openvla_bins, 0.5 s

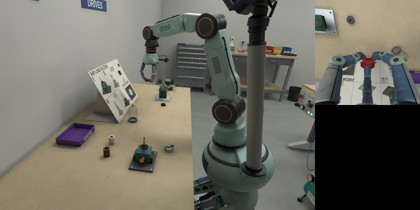R -43 -154 1148, -4 92 39, -56 30 -77, 26, tips 0 -18 147, 17 11 147, -21 12 147. Base. Camera 497, 4 -92 -38

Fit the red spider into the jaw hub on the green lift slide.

128 128 128 128 128 128 20 127 128 128 128 127 128 128 129 128 110 71 128
